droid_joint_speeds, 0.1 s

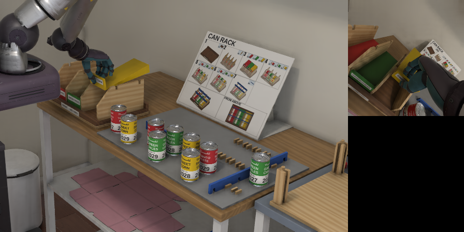R joints 27 49 47 147 20 -61 -41, 394 116 975, 24 4 -97, 94 23 25, 4, tips 15 27 125, 21 48 118, 5 45 115, -11 43 112, -28 70 110. Torso joints 794. Base. Camera -618 -1530 1662, 59 71 -39, 78 -63 4

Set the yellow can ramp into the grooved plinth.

[-0.13, 0.30, -0.19, 0.10, -0.19, -0.39, 0.07, 1.00, 0.000, 0.000, 0.000, 0.000, 0.000, 0.000, 0.000, 0.000, 0.000, 0.000, 0.000, 0.000, 0.000, 0.000, 0.000, 0.000, 0.000, 0.000, 0.00]
